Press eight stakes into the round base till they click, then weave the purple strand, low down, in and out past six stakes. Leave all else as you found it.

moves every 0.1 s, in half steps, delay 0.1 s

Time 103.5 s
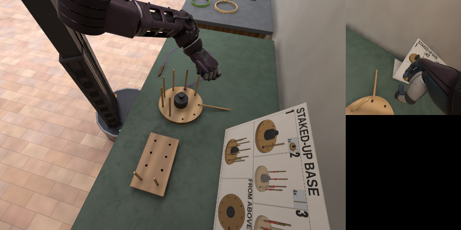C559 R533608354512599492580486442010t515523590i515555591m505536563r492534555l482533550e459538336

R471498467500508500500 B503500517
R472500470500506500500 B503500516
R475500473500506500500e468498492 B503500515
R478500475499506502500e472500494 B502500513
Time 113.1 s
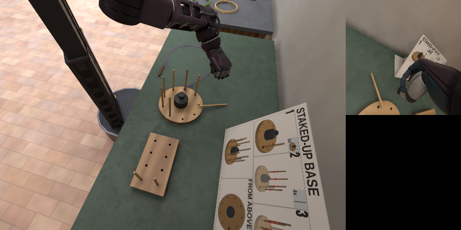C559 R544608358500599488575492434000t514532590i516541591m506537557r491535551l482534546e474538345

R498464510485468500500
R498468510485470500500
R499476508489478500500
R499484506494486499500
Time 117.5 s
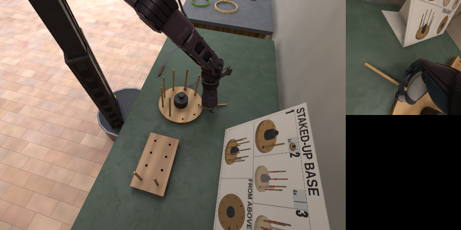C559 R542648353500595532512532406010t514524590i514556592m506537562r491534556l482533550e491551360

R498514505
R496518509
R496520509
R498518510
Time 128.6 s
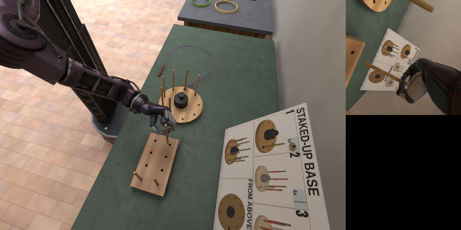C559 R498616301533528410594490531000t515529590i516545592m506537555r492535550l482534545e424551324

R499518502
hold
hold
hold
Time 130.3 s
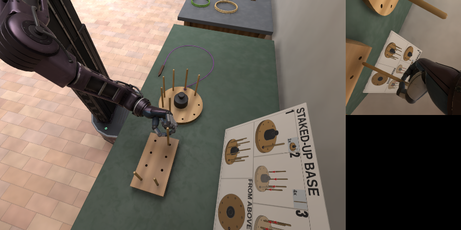C559 R499621302533528410594490532000t514529590i516545591m506537555r492535550l482534545e426553325

R503508508
R500508504
R499510502e497514503
R499510502e497516503
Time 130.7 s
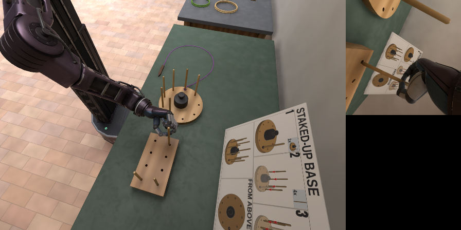C559 R499622303533528410594490532000t514529590i516545591m506537555r492535550l482534545e427554326

R499510502e503510503
R499510502
R499496502
Ri500497499
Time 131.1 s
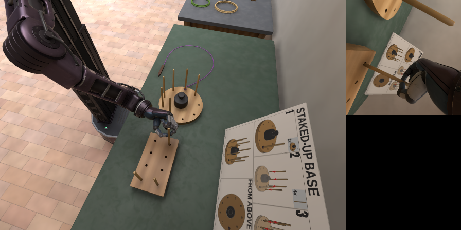C559 R499624303533528410594490532000t514529590i516545591m506537555r492535550l482534545e427556326

hold
hold
hold
hold
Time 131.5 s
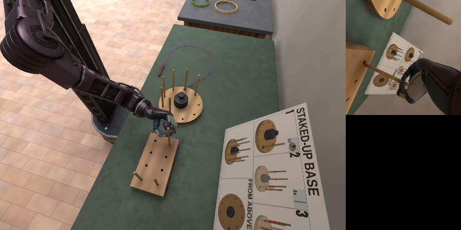C559 R499623303533528410594490532000t514529590i516545592m506537555r492535550l482534545e426555326

hold
R499498508
R500496511
R500496509
R500500504
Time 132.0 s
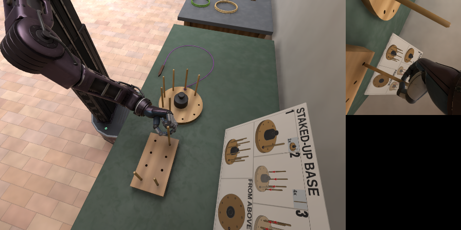C559 R499623304533528410594490532000t514529590i516545592m506537555r492535550l482534545e426555326

R499504502
R499508502
R499510502
R499512502
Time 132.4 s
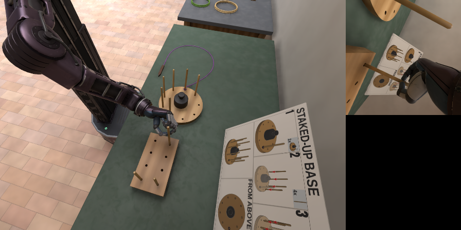C559 R499625304533528410594490532000t514529590i516545592m506537555r492535550l482534545e427556327

R499512502
R502510501
R501510503
R499512502
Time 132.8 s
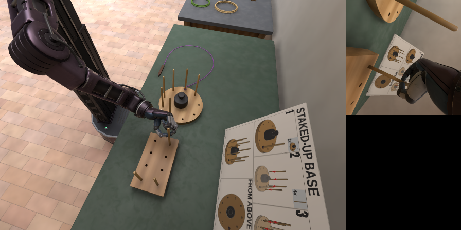C559 R499627304533528410594490532000t514529590i516545592m506537555r492535550l482534545e428558327

R500512500
R500510500
R502510501
R501508503t502504499
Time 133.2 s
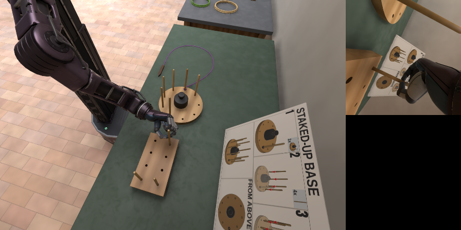C559 R499629304533528410594490532000t514529590i516545592m506537555r492535550l482534545e429560328

R499504502
hold
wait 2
Rt500502499i500498499
Rt500501500i500499500
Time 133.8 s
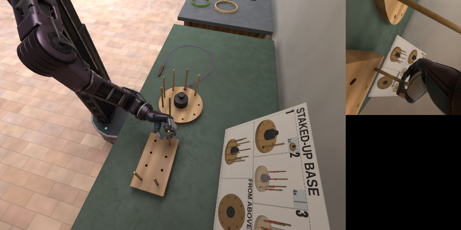C559 R499630304533528410594490532000t515530591i516545592m506537555r492535550l482534545e429561329

Rt500498500i500502500
Rt500496500i499504500
Rt500492500i499510499m500500501r500500501l500500501
Rt499491501i498513500m500500504r500499502
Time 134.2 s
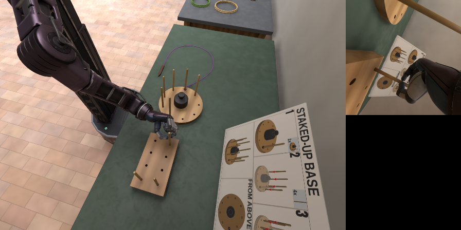C559 R499630304533528410594490532003t514527591i515548592m506537555r492535550l482534545e429560329

Ri499510500m500500505r500498503l500500502
Rt500497500m499500505r500498503l500500502
Rl500500502
Rt500500499m500500502r500500502
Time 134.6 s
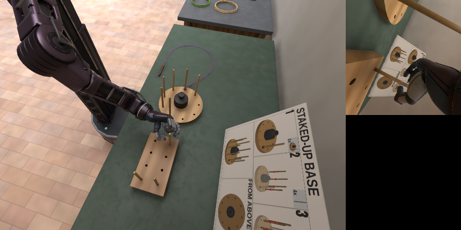C559 R499630304533528410594490532016t514520591i514559592m505537561r492533553l482534547e429560329

R499498506m500500501l500500501
R496492514l500500501
R492482523500502500500r500501501
R490470528l501499501
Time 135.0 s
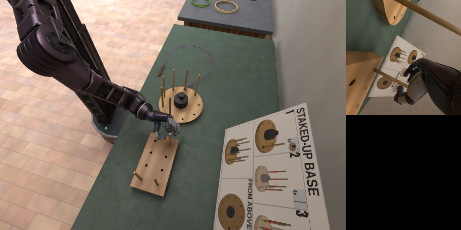C559 R499630305533528410594490532016t514520591i514559592m505537562r492533554l482534549e429560329

R492454527506504496500
R494434517516508494500
R498422505524512491500
R499426497527516488500
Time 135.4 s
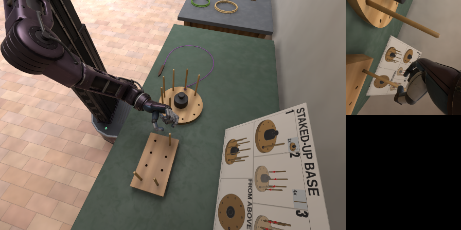C559 R497619309530534411595485526016t514520590i514559592m505537562r492534555l482533550e422552324

R500442496528516486500
R502464496530516487500
R502480496532516488500
R502488496532518488500
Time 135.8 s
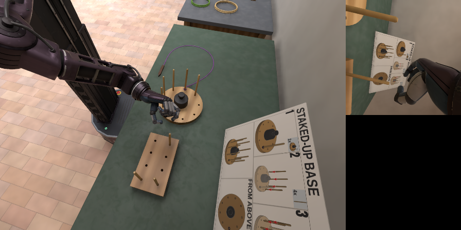C559 R497610308524550417596473511016t514520590i514559592m505537562r492534555l482533550e417548322

R500488496530518487500
R499488497530518487500
R500488496530516487500
R500490496530516487500
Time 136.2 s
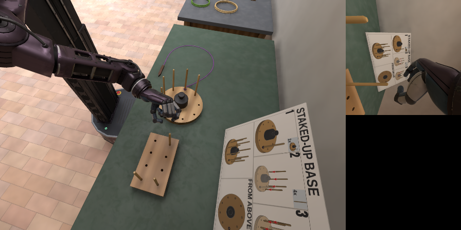C559 R497608308519565427593464492016t514520590i514559592m505537562r492534555l482533550e416546322

R500490496530516487500
R498490495530518487500
R498490495532518488500
R498492495532516488500
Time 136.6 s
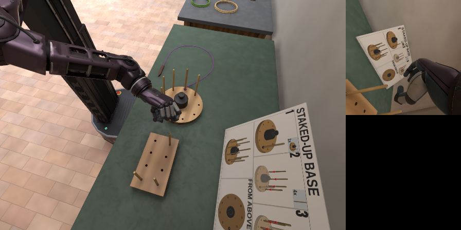C559 R497607306518578440587460473016t514520590i514559592m505537562r492534555l482533550e414544321

R498492495530516487500
R498492495530516487500
R500492496530518487500
R498492495529516489500
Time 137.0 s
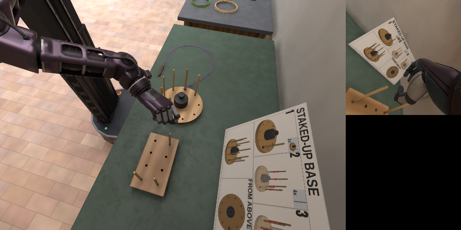C559 R496606306519588456580460454016t514520590i514559592m505537562r492534555l482533550e412543321

R499492493529516489500
R498494495526514490500
R499496497522512490500
R499496497516508494500
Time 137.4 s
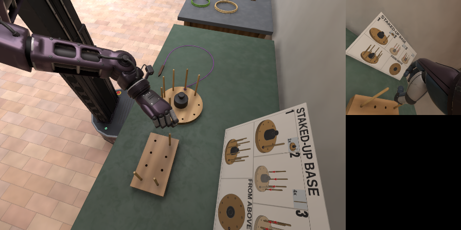C559 R496605305521593471572465440016t514520590i514559592m505537562r492534555l482533550e410542320

R498498499511506496500
hold
hold
hold
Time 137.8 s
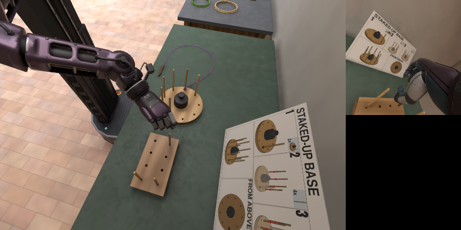C559 R496605304524595478568467434016t514520590i514559592m505537562r492534555l482533550e409541320

hold
Rt500497505i500505506m500500507
Rt500487512i501516513m499507524
Rt500477513i502525512m499529539
Rt501475508i504524505m500548535
Rt499482502i505513500m501541520
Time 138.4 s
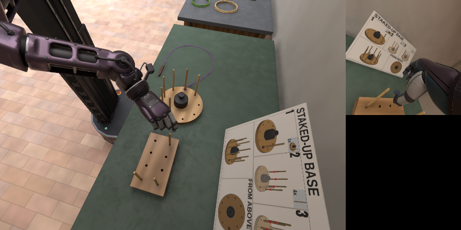C559 R496605304524595477568467434039t514508602i514576605m504543586r492534555l482533550e409541320

Rm501526504
Rt498496499m501513499
hold
Rt500509501i501491501m500490500
